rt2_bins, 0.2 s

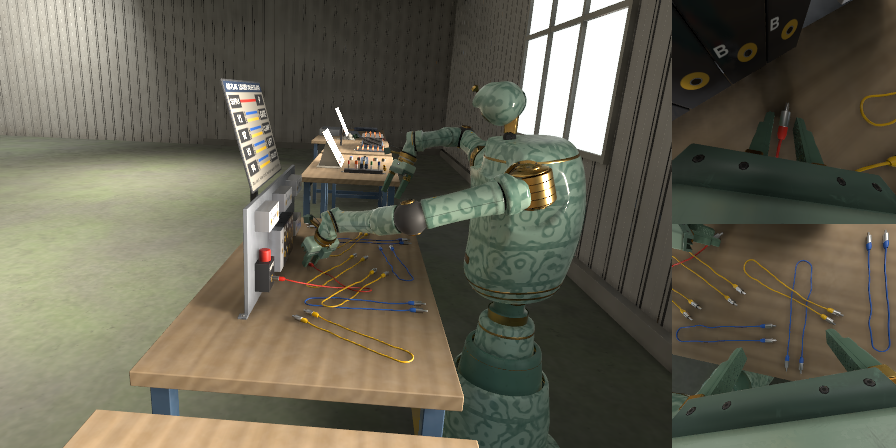R 387 -324 1068, 38 15 -91, 38 -93 1, 110. L 659 -35 876, 39 -45 -81, -76 -65 0, 28. Base. Camera 494 1472 1429, 5 -96 -27, -100 -6 4

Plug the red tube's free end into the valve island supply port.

0 128 128 128 128 128 128 0 128 128 127 127 129 128 255 128 128 128
